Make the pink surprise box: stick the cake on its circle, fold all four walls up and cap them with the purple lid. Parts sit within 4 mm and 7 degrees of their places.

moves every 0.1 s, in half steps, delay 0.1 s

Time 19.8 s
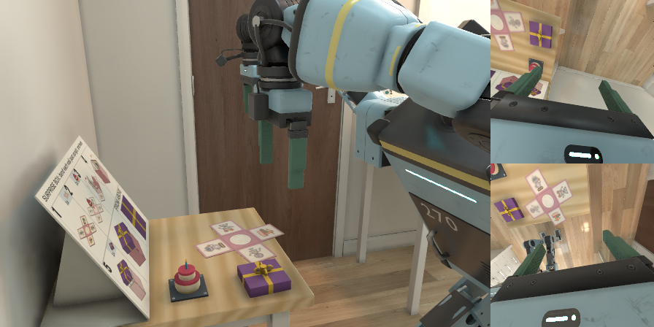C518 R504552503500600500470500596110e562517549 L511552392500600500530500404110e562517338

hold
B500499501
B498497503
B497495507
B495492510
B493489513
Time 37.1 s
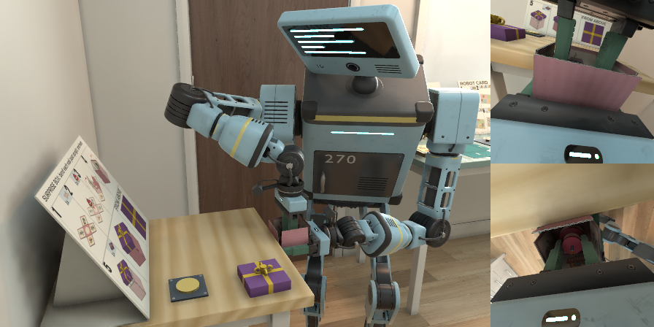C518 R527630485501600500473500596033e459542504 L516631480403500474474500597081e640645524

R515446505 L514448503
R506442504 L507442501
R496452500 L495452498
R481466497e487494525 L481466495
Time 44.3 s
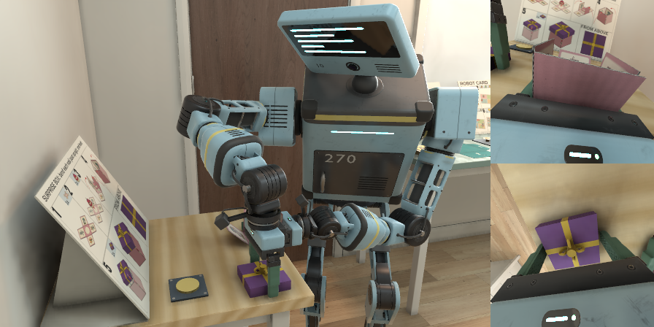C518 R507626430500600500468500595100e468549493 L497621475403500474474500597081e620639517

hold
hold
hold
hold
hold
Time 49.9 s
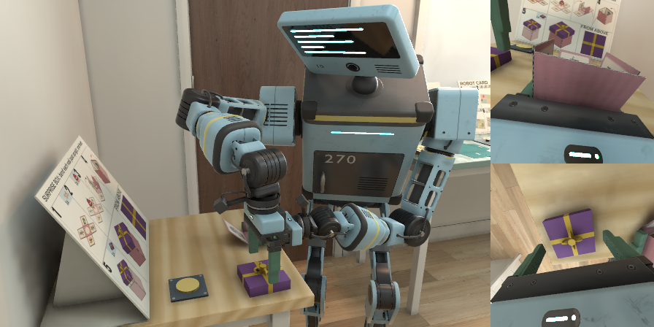C518 R507618430500600500468500595110e468545494 L497621475403500474474500597081e620640517

R500532500
R500536500500500500490
R500530500
R500518500
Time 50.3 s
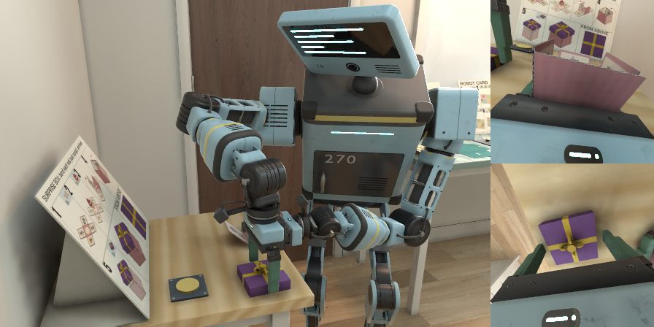C518 R507625430500600500468500595100e468548493 L497621475403500474474500597081e620640517

R500508500
hold
hold
R500498500500500500482
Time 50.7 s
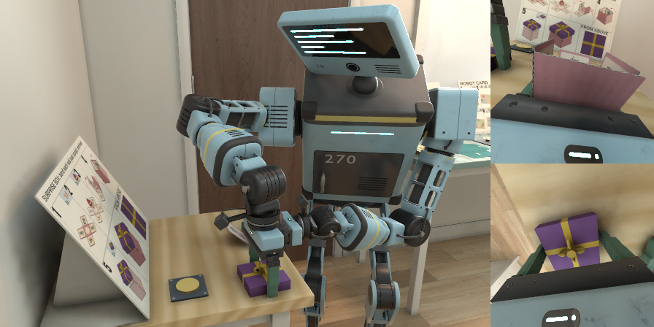C518 R507626430500600500468500595100e468549493 L497621475403500474474500597081e620640517

hold
hold
hold
hold
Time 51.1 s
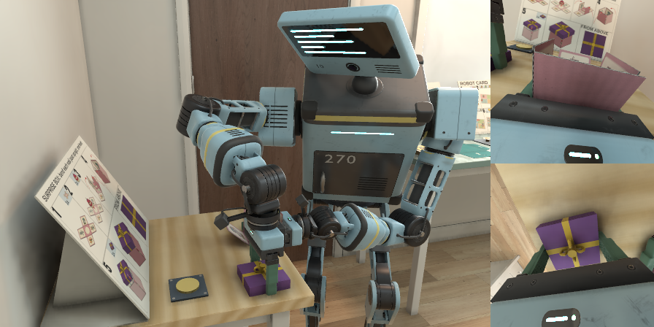C518 R507626430500600500468500595086e468549493 L497621475403500474474500597081e620640517

hold
R500478500
R499454503
R495442515500500496500e483480520
R491446530502500490500e470486532
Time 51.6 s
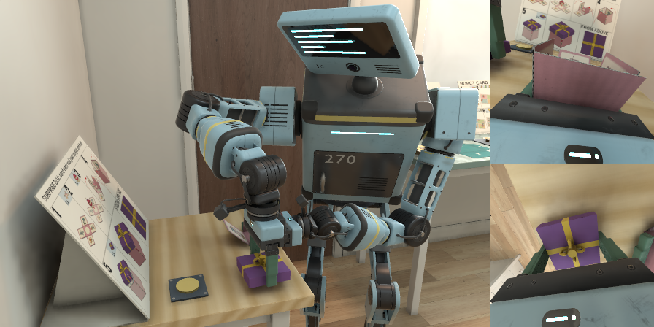C518 R507618432501600500468500595086e466545496 L497621475403500474474500597081e620639517

R483458546505502487500e459492546
R479474559506502484500
R474480572507502480500
R471484584509502475500
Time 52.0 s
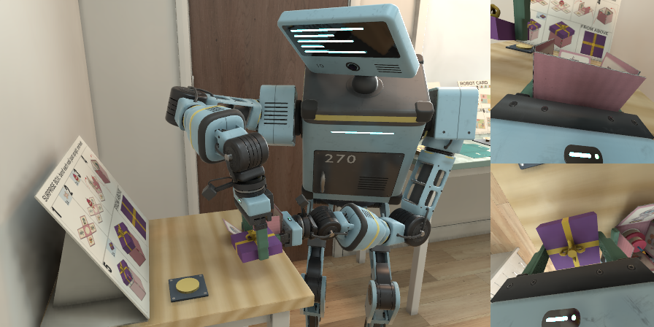C518 R502611444513599504469500595086e456545508 L497621475403500474474500597081e620639517

R469484591510502472500
R468484594510502472500
R470486589509502475500
R474488576508502479500
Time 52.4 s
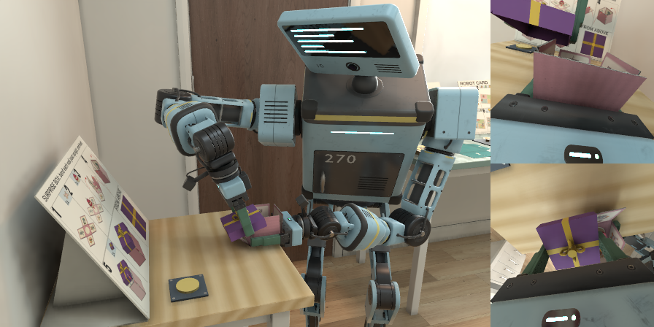C518 R496607464533594509471501596086e444549528 L497621475403500474474500597081e620639517

R480494561508502483500
R486504543505502487500e486522545
R492516523503500492500e491522525
R498524512
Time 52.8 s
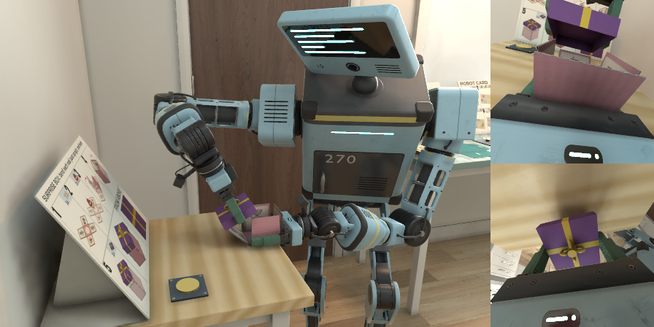C518 R493608474543590512472500596086e441554539 L497621475403500474474500597081e620640517

R501518502
R500508500
R500502500
hold
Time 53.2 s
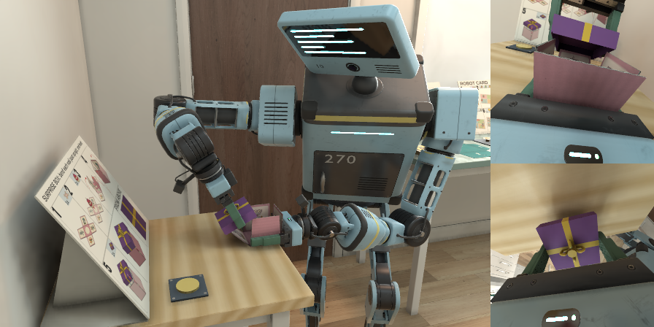C518 R493610474543590513472500596086e441554539 L497621475403500474474500597081e620640517

hold
R511502500499500503500
R520504502499500507500
R519500503497500512500
R514496503495502513500
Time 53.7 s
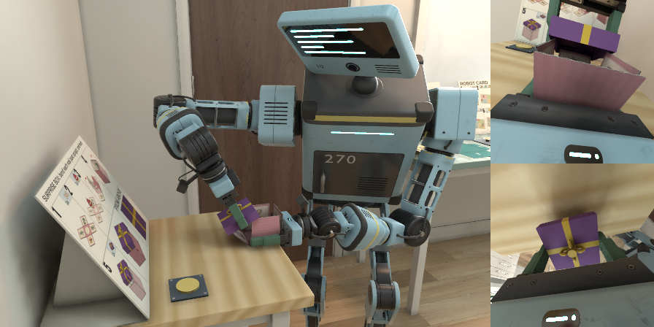C518 R495611475539591512472499596086e441553538 L497621475403500474474500597081e620640517

R514496503495502513500
R514496503497500512500
R515494505497500514500
R518494506497500514500
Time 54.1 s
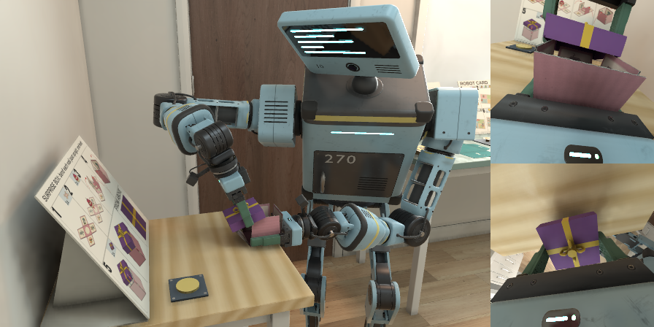C518 R499610475528596508473500596086e442551536 L497621475403500474474500597081e620640517

R519494505495500515500
R524494505495500515500
R532494508497500512500
R537496510498500510500
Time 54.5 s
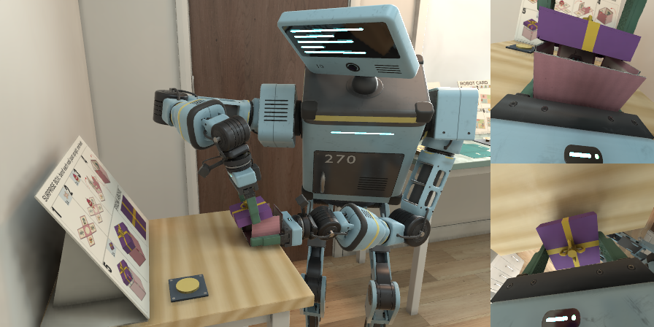C518 R503609477519598505473500596086e443548532 L497621475403500474474500597081e620640517

R534498509499500507500
R527500506498500505500
R512502503497498508500
R503504501495500513500
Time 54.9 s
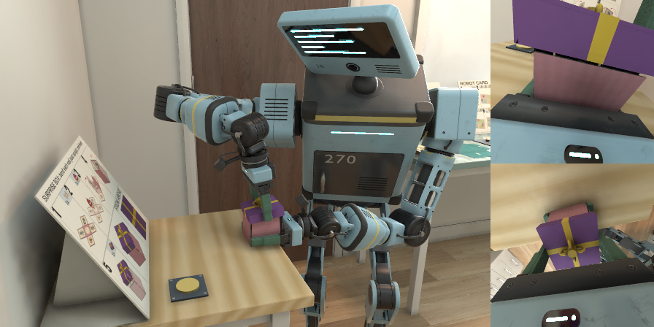C518 R510608479513599504473500596086e445545528 L497621475403500474474500597081e620640517

R500506500495500515500e509496481
R499508498497500514500
R495510498498500510500
R491512499499500507500
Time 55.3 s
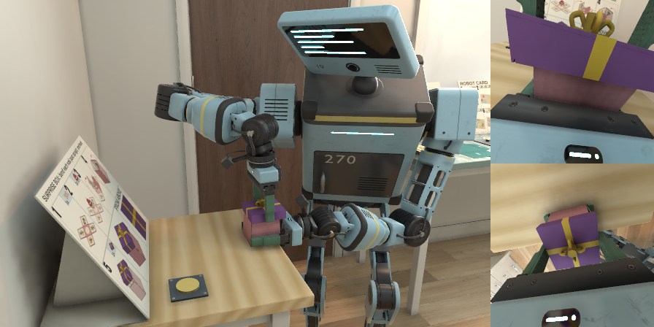C518 R509610478502600501473500596086e447544524 L497621475403500474474500597081e620640517

R492510501
R496506502
hold
hold
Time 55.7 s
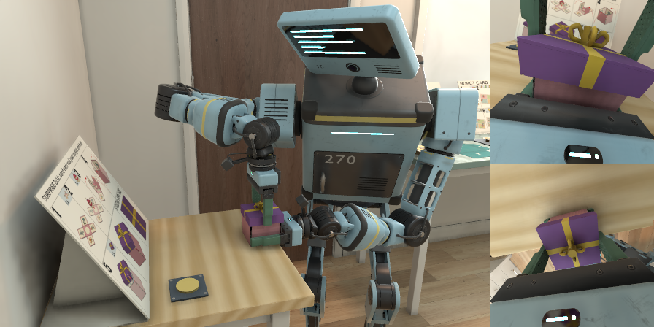C518 R508612479501600501473500596087e447544524 L497621475403500474474500597081e620640517

hold
R500502500 L500500500500500500515
R500504500 L500500500500500500529
R500506500 L504500500
R500506500 L512500503e507504512
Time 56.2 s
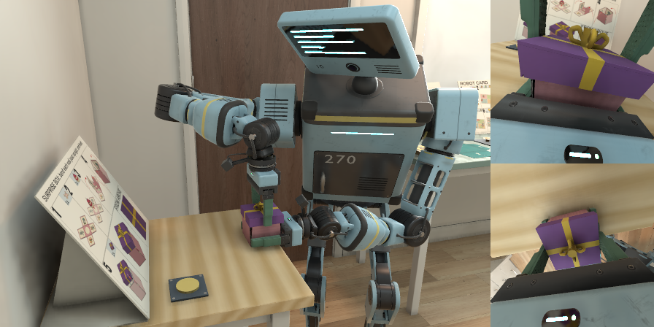C518 R508612479501600501473500596087e447544524 L497621475403500474474500597104e620640517

R500506500 L532500508e519510529
L551500513e534514544
R500504500 L565500516e543516551
R500500500 L569500519e550516546
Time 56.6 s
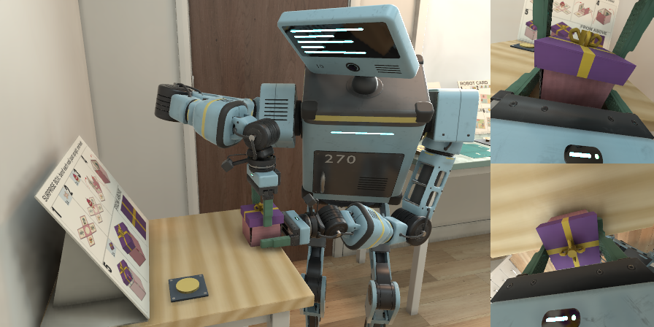C518 R508612479500600501473500596086e447544524 L506621477403500474474500597110e627643526

R500494500 L563500517
R500490500 L554500514
R500490500 L539500510
L525500507
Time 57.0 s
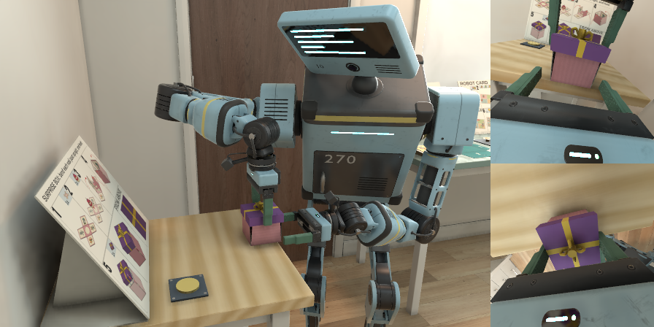C518 R508611479501600501473500596087e447544525 L520621481403500474474500597110e637645532

L512500503
hold
hold
hold
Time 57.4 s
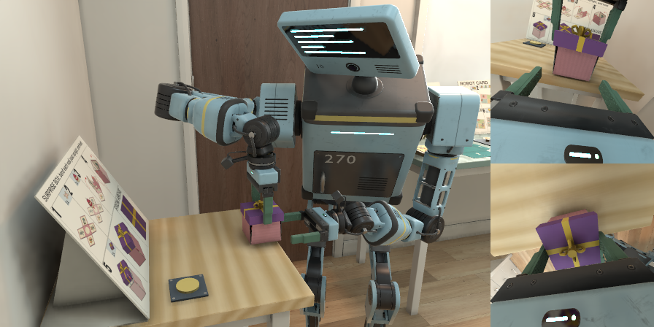C518 R508611479501600501473500596087e447544525 L521621481403500474474500597110e638645532

R483500496
R465500493
R450500491
R446500490
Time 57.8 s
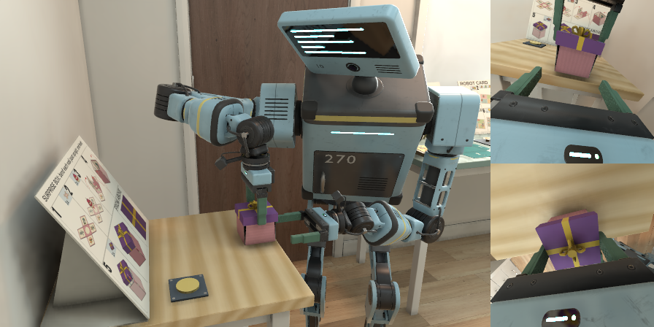C518 R502611477501600500473500596088e445545529 L521621481403500474474500597110e638645532

R455502491
R467504494
R483508496499500503500e496512506
R493514499
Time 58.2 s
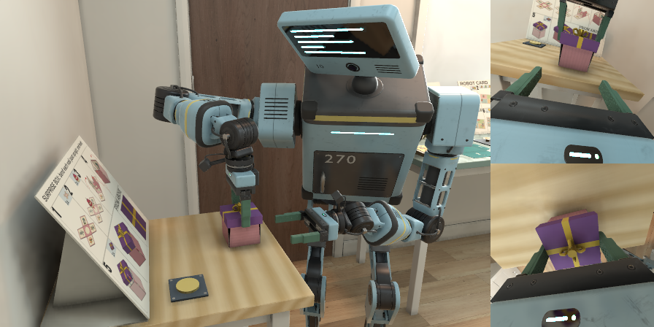C518 R494612476500600500473500596088e443548533 L521621481403500474474500597110e638645532

hold
R500506500 L500500500
hold
hold
R500500500
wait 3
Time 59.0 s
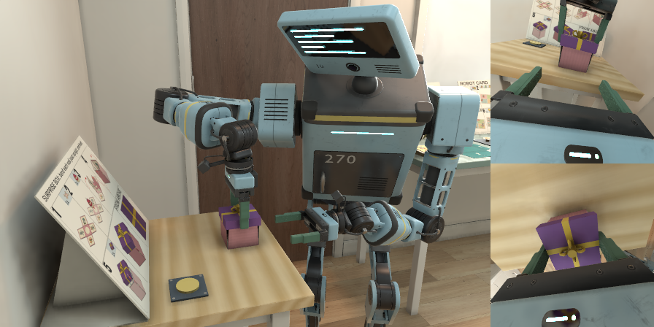C518 R494612476500600500473500596086e443548533 L521621481403500474474500597110e638645532

R500500500500500500518
hold
hold
hold
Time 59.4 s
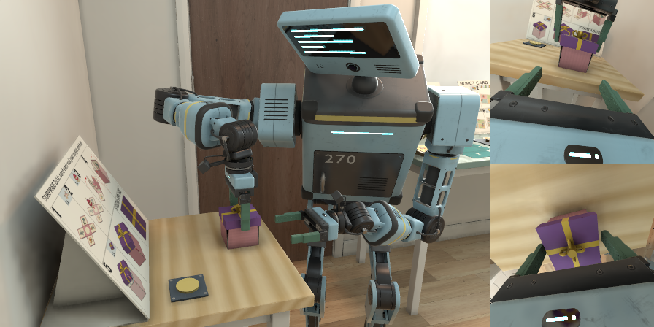C518 R494612476500600500473500596104e443548533 L521621481403500474474500597110e638645532

R500494500
R500480500
R502462499500500500505
R504446500
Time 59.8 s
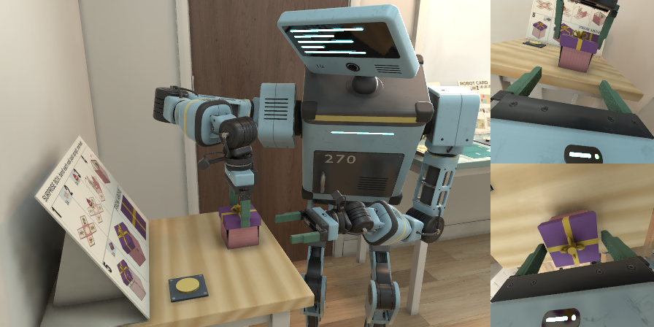C518 R494608476500600500473500596106e443546534 L521621481403500474474500597110e638645532

R508438503
R516438506
R522446506
R519460505
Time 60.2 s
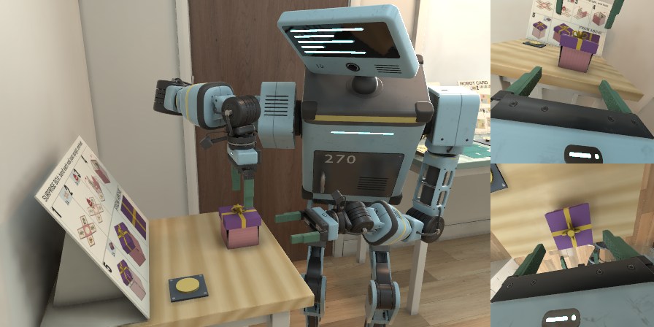C518 R497595477500600500473500596109e445541533 L521621481403500474474500597110e638645532

R512476503e503496492
R507490501e500502496
hold
hold
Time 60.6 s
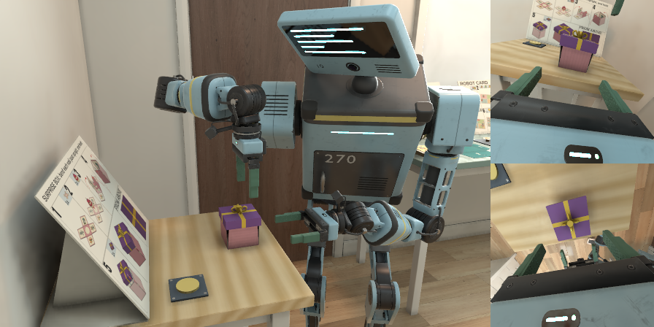C518 R499592477500600500473500596109e445540532 L521621481403500474474500597110e638645532

hold
hold
hold
hold
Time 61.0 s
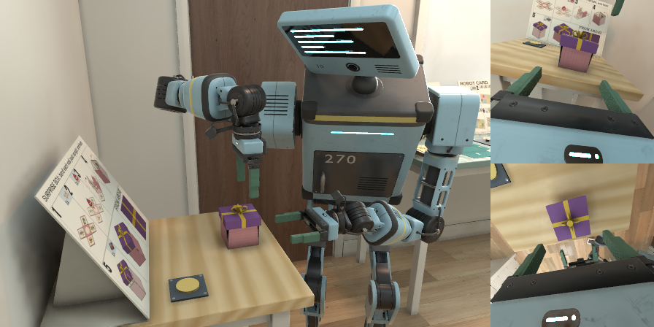C518 R499592477500600500473500596109e445540532 L521621481403500474474500597110e638645532

hold
hold
hold
hold
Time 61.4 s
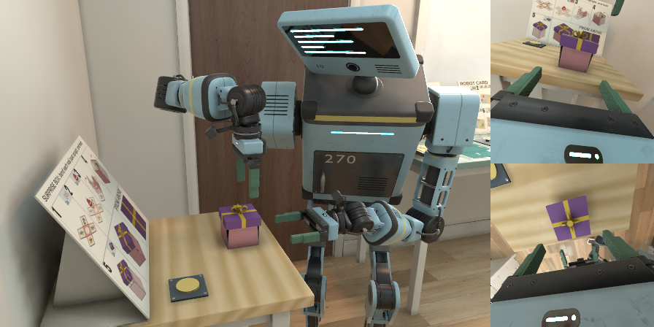C518 R499592477500600500473500596109e445540532 L521621481403500474474500597110e638645532

done
